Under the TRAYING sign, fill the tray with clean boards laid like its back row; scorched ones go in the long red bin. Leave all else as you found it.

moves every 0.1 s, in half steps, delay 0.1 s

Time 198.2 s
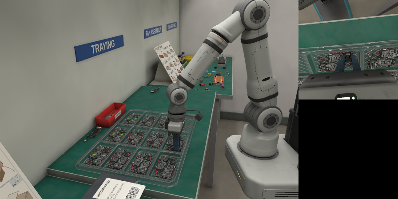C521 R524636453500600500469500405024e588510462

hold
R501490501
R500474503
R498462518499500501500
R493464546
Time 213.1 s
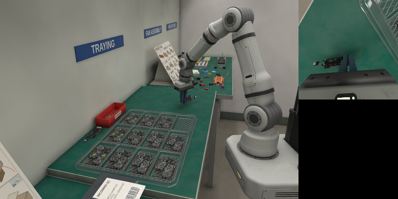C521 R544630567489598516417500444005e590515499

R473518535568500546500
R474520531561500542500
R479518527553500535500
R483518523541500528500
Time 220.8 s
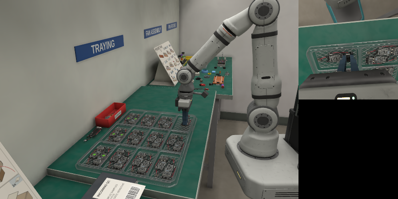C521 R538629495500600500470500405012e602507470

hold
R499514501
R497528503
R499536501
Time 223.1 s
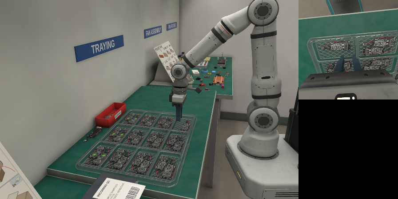C521 R528623496498600501470500405025e599508471

R365498508501502507500
R362500508502502509500
R362502508502502509500
R362502508502502509500
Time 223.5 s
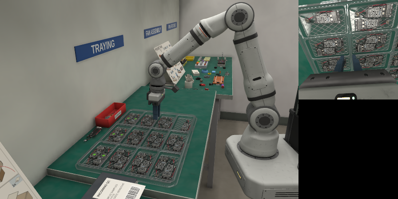C521 R501622498494600502468500405025e580513475

R364500510502502509500
R362500511502502509500
R364500510502502509500
R364502510504502507500
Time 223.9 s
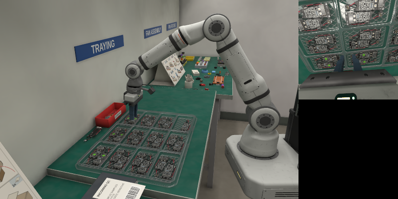C521 R474622499490599504467500406025e561522478

R366502510504502507500
R369506510502502509500
R386516508502502509500
R413530505501502507500
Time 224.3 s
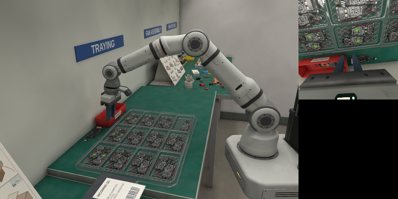C521 R447622501486599506465500406025e543537480

R446540503503502506500
R476540503
R494530503
R501516501500500503500
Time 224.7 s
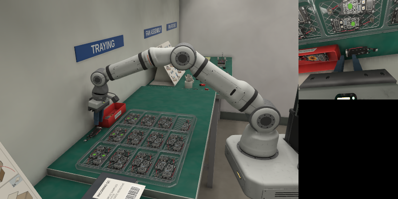C521 R434629501483598507464501407025e533548481

hold
hold
hold
R500500500500500500489
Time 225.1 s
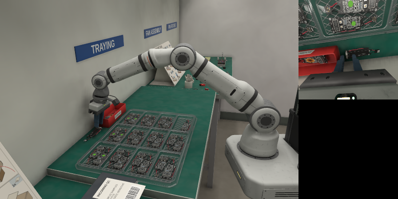C521 R434632502481598507464500407025e533548481

R500502503
R501506507
R502508509
R503510506500502500500
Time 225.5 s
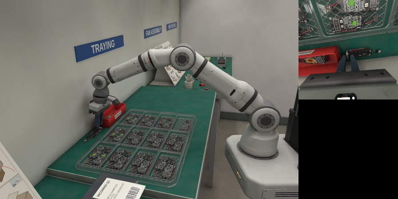C521 R434633503481598507464500407014e533548481

R501510501
R500512500
R500512500
R501512501
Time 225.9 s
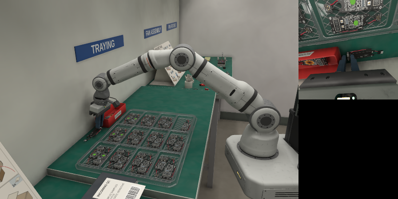C521 R434635503481598507463500407014e533549482

R501512501
R500512500
R500500500
hold
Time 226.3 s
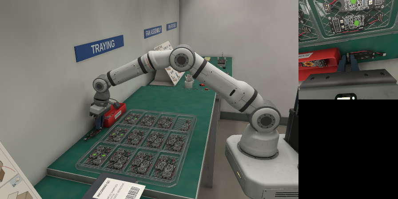C521 R435636503481598507463500407013e532549482

hold
hold
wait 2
R500498500
R500496500
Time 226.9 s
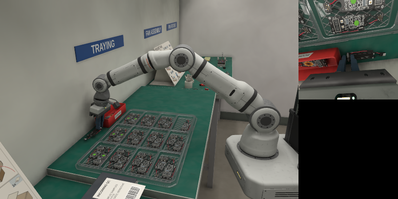C521 R435636503481598507463500407014e532549482

hold
hold
hold
R500498500500500500492
hold
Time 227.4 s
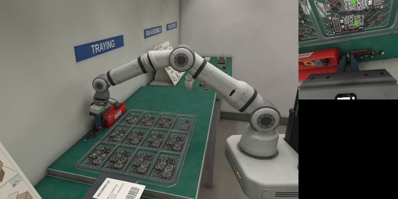C521 R434635503481598507463500407014e532549482

hold
hold
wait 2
R500496500
R500482500
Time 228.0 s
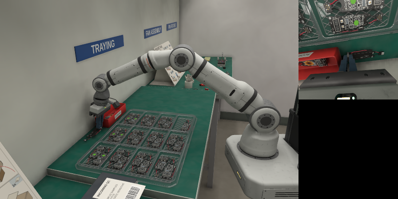C521 R434635503481598507463500407005e532549482

R500460500
R501434499
R508420503
R544434519500502500500
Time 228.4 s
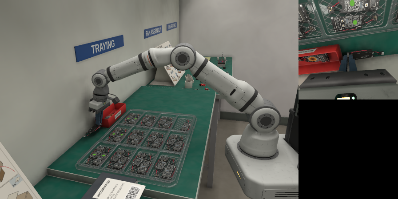C521 R434628503481598507463500407005e534547481

R584460540500506500500
R612482550500510500500
R618494553499514499500
R618500553500518497500
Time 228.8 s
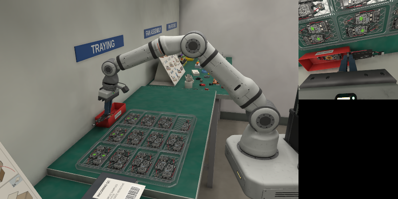C521 R448619510481598508460500408005e546534483

R619500555501520499500
R619498552500520500500
R618500553500520500500
R616500554500520497500
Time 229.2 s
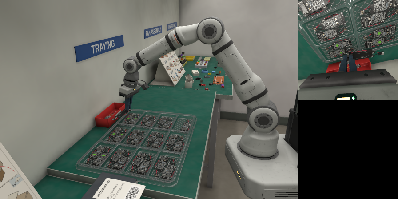C521 R472619520482598510448500414005e562522485

R618500553500520497500
R618498553500520500500
R619498555500520500500
R618498553501520499500
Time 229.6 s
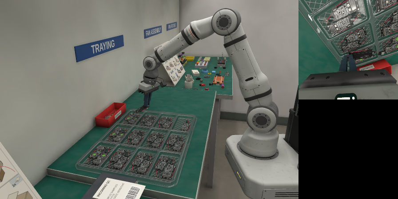C521 R496619531484598512437500422005e577515485

R618500553500520497500
R616500554501520499500
R616500554500520500500
R618500553500520500500
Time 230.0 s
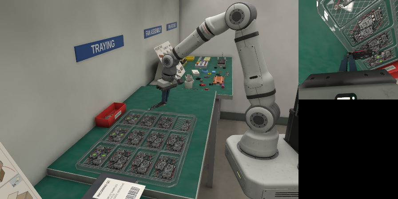C521 R520619542486598515427500432005e589511484

R616500554500520497500
R616502554500520497500
R615508553500520497500
R605526548500518500500
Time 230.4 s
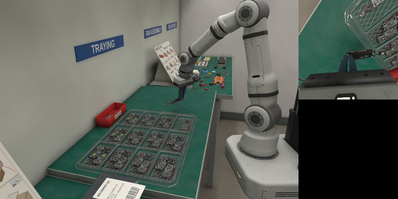C521 R543619553488598516418500443005e599509483

R588544542501514499500
R554558527501510499500
R523562514501508499500
R505554503
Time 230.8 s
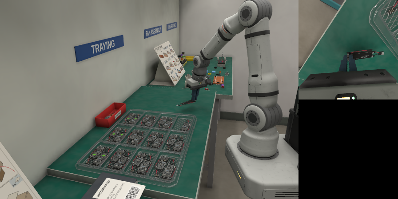C521 R561628561490598517412500452005e600510489

R500538500
R500518500
hold
hold
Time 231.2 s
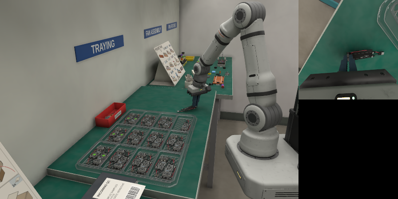C521 R562635561491598518412500453005e598511493

hold
R500500500500500500513
hold
hold
hold
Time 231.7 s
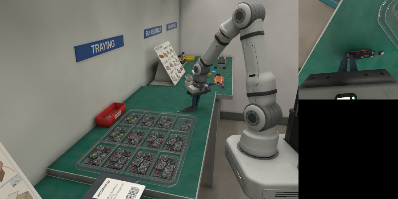C521 R562635561491598518412500453012e598511493

hold
hold
R500498500492500497500
R500494497479500489500
R500492497463500480500
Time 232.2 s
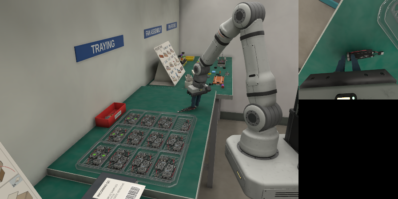C521 R562635561491598516412500453018e598512493

R500490497448500472500
R501490499438500467500
R501492499434500465500
R502494496434500465500
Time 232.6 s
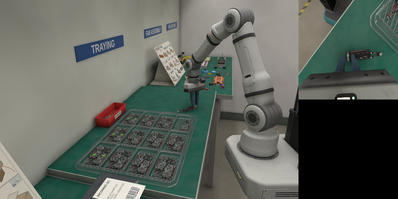C521 R562633561509598484412500453018e591518506

R502494496434500465500
R501496499435500467500
R501498499438500467500
R501500499446500473500
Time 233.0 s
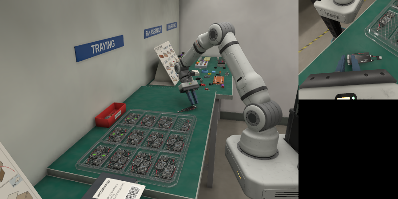C521 R562632560530577444412500453018e581534526

R500502500459500478500
R500502500474500486500
hold
R500500497496500498500
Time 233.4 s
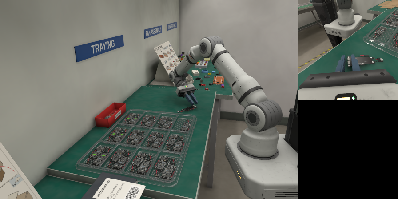C521 R562632561541551424412500453018e575548538

hold
hold
hold
R500504500
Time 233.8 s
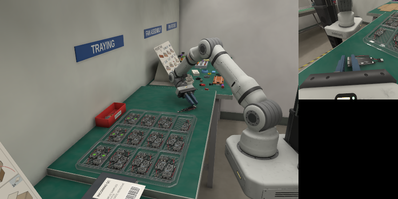C521 R562632560541549423412500453018e574549538

R501510501
R501512501
R501512499
R500512500
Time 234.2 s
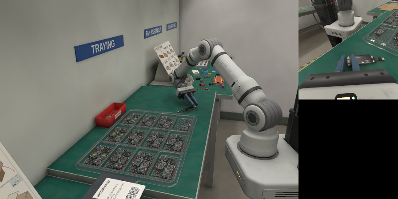C521 R562634560541549423412500453018e574550539

R500512500
R500500500
hold
hold
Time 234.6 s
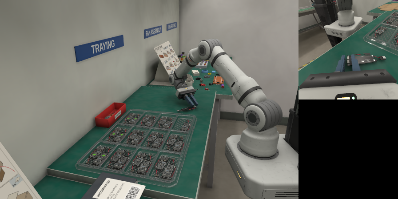C521 R562634560541549423412500453018e574551539

hold
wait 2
R500498500
R500496500
hold
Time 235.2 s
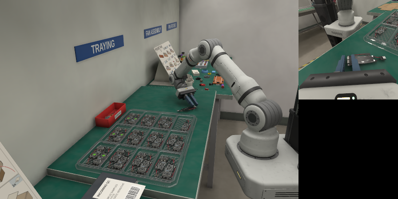C521 R562634560541549423412500453018e574550539

hold
hold
R500500500500500500488
hold
hold
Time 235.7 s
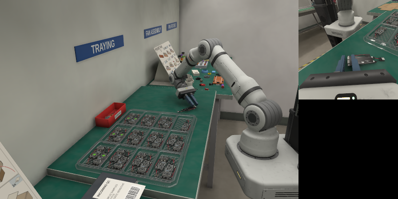C521 R562634560541549423412500453018e574550539

hold
hold
hold
R500498503504500502497
R498492507515500508500
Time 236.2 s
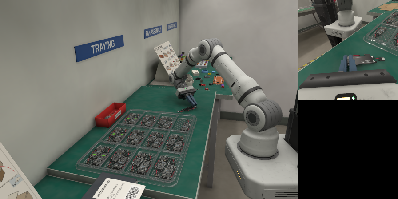C521 R562634560541549423412500453005e574550539

R495484510527500516500
R492480515545500524507
R487482522559500530500
R486486529572500538500
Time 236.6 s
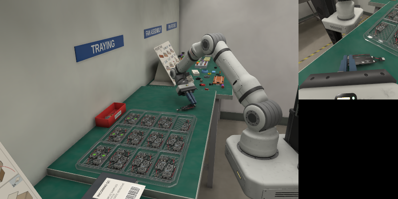C521 R561632562535566434412500453005e577541533

R484490533577500541500
R483494534578500542500
R481498536580500544500
R479504540581500543500
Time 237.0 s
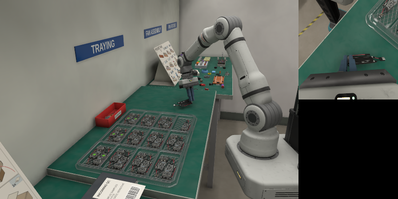C521 R558630568513596476412500453005e588522513

R481508541581500543500
R478512541577500541500
R478516541576500539500
R479518540570500536500
